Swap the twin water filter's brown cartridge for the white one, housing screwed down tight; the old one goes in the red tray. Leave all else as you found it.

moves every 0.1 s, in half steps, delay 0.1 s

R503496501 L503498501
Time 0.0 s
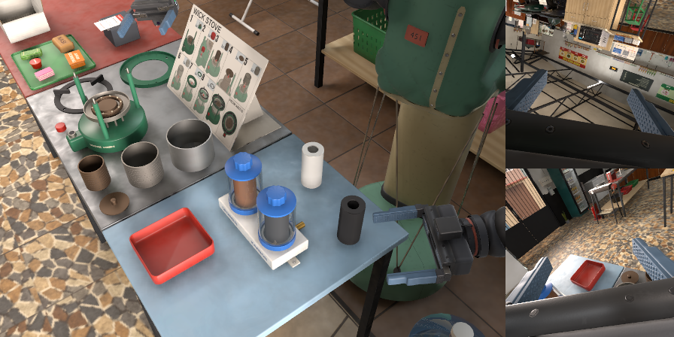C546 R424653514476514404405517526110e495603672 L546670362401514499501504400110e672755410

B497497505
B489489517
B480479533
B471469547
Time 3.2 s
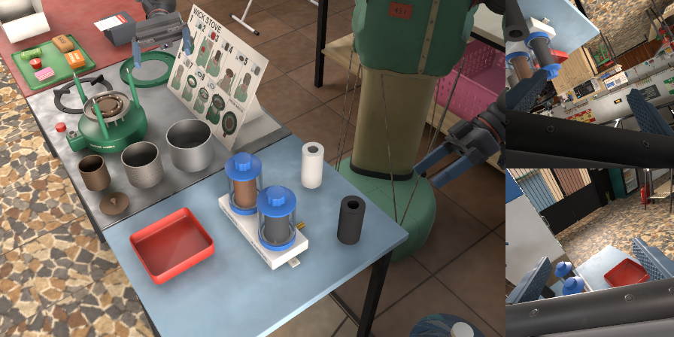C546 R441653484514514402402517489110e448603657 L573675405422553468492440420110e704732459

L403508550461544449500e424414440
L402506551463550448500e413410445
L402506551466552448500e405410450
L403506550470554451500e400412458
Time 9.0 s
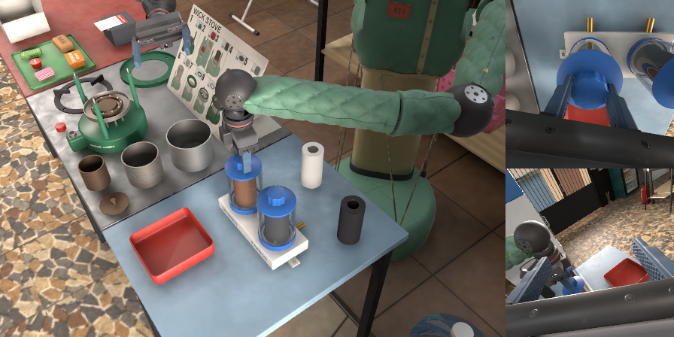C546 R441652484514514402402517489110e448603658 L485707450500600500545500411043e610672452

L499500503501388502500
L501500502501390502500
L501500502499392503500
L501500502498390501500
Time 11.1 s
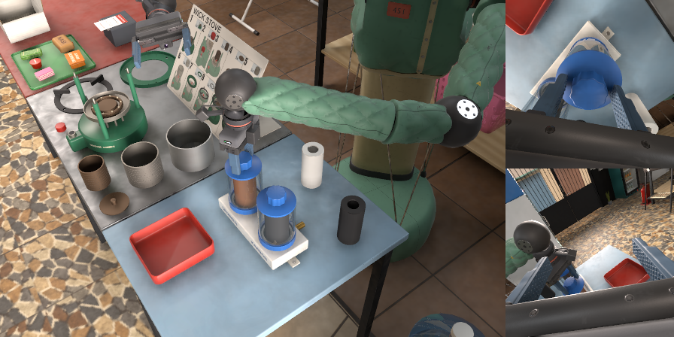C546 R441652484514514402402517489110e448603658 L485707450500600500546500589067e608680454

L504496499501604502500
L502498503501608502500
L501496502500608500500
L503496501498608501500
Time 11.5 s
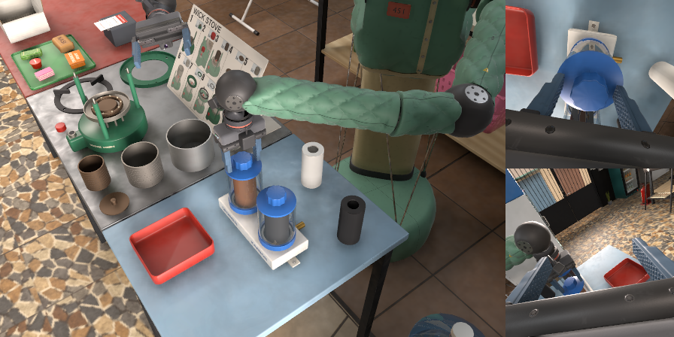C546 R441653484514514402402517489110e448603658 L485707450500600500592500540067e611671452

L504496502498606501500
L504496502500608500500
L503496501500606500500e484498508
L503496501500608500500
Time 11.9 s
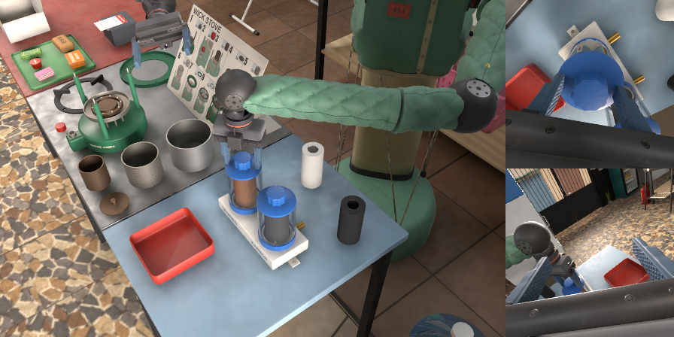C546 R441653484514514402402517489110e448603658 L485707450500600500593500463067e611667451

L504496502500608500500
L501496502501606502500
L502498503501606502500
L504498502500606500500
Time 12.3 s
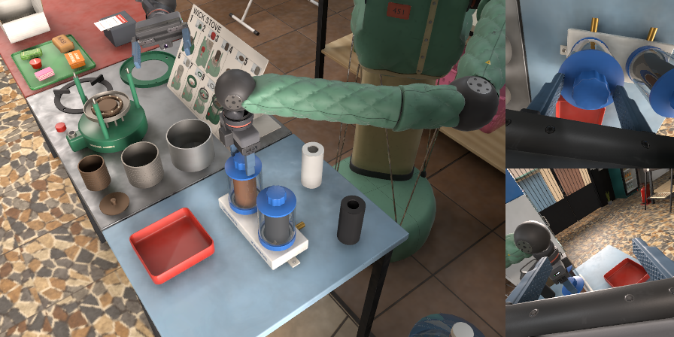C546 R441652484514514402402517489110e448603658 L485707450500600500540500408067e611665451

L503496501498606501500
L503496501500608500500
L504496502500608500500e484502508
L504496502500608500500
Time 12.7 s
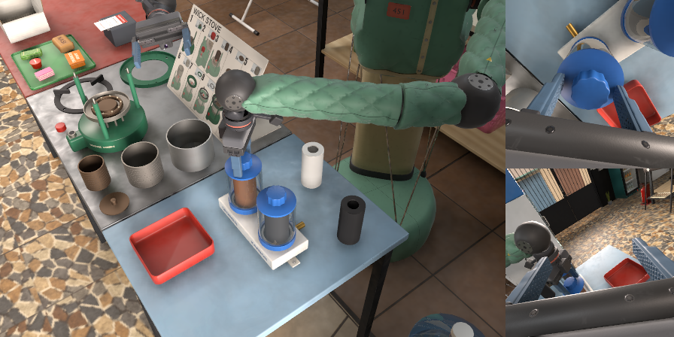C546 R441653484514514402402517489110e448603658 L485707450500600500474500403067e612663451

L503496501500608500500
L503496501500606500500
L502498503501606502500
L504496502501608502500
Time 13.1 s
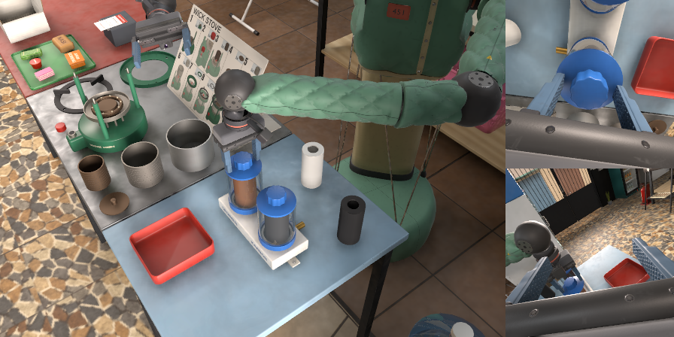C546 R441652484514514402402517489110e449603658 L485707450500600500409500458067e612662451

L503496501500606500500
L503496501498608501500
L502496503498606501500
L504496502500606500500
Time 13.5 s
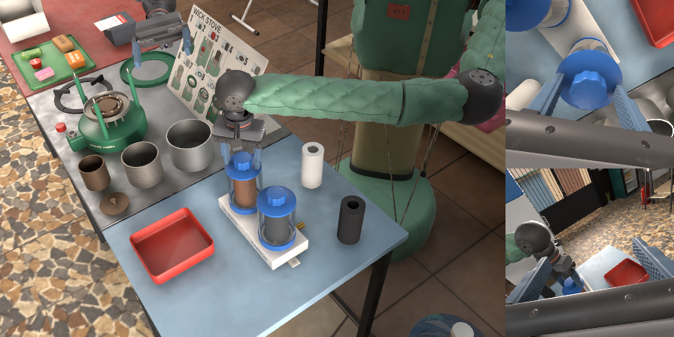C546 R441653484514514402402517489110e449603658 L485707450500600500406500535067e612661451

L502496503500606500500
L503496501500602500464e481510510
L503496501500572500500
L503498501500536500500
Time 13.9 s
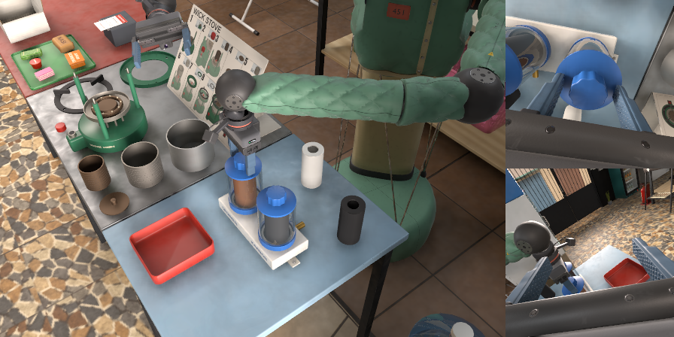C546 R441653484514514402402517489110e448603658 L485707450500600500449500586067e612660451

L504500502500508500500
L502500503500484500500
L502500503500446500500
L502500503500410500500
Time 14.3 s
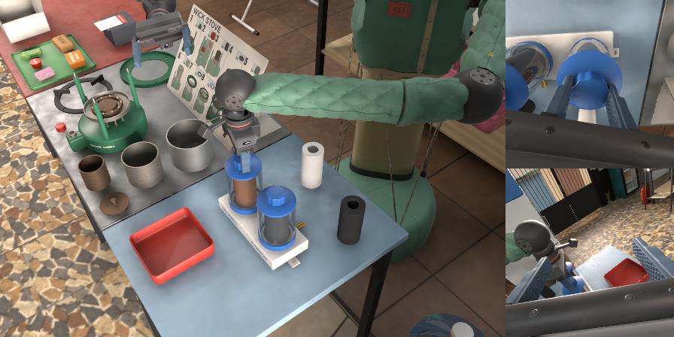C546 R441652484514514402402517489110e448603658 L485706450500600500467500594043e612660451

L502500503500392500500
L502500503500388500500
L503500505500390500500
L503500505500388500500
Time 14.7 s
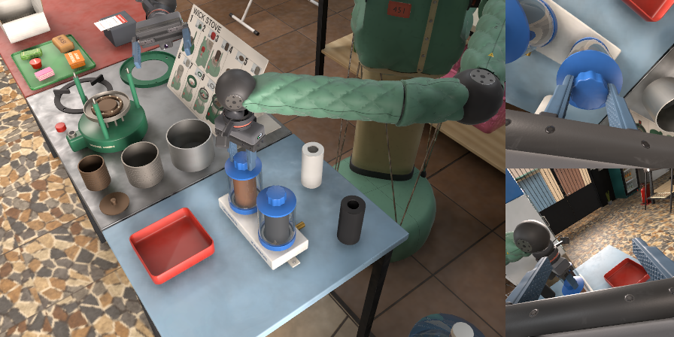C546 R441652484514514402402517489110e448603658 L485706450500600500414500551043e612661451

L502500506500390500500
L501500504500386500500e481516510
L501500504500390500500
L501500504500390500500
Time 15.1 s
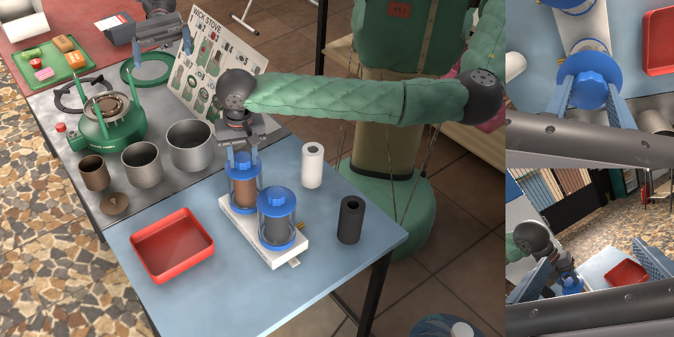C546 R441653484514514402402517489110e448603658 L485706450500600500403500474043e612662451

L501500504501388502500
L501500504501386502500
L501500504501388502500e482522509
L498500504501390502500
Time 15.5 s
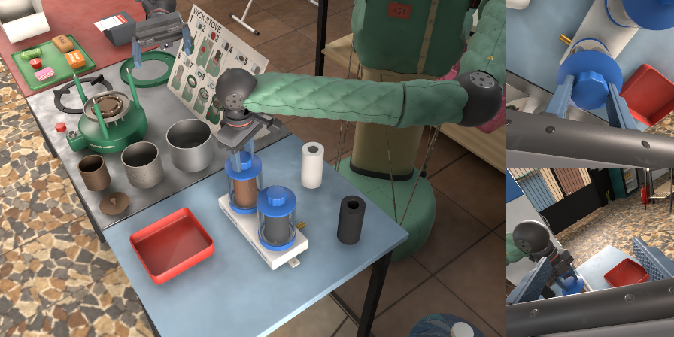C546 R441653484514514402402517489110e448603658 L485706450500600500451500413043e612663451

L498500504501388502500
L498500504501390502500
L499500503501386502500
L499500503501388502500
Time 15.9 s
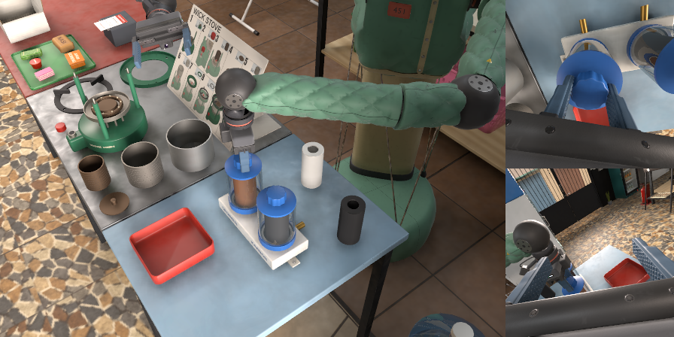C546 R441652484514514402402517489110e448603658 L485706450501600500527500404043e611665451

L499500503501390502500
L499500503499388503500
L499500503499388503500e482520509
L498500501501388502500
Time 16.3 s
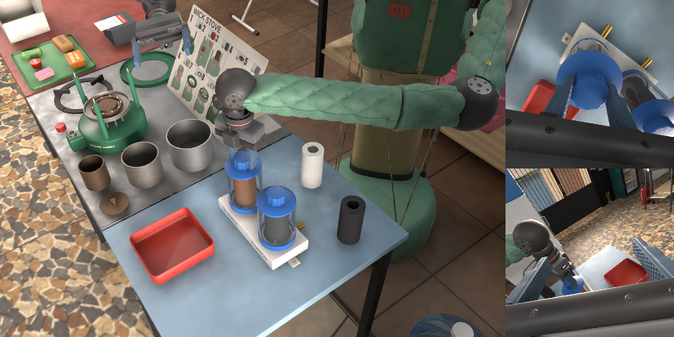C546 R441653484514514402402517489110e448603658 L485706450500600500588500452043e611666451

L501500502501390502500
L501500502498390501500
L501500502498386501500
L501500502500388500500e484526513
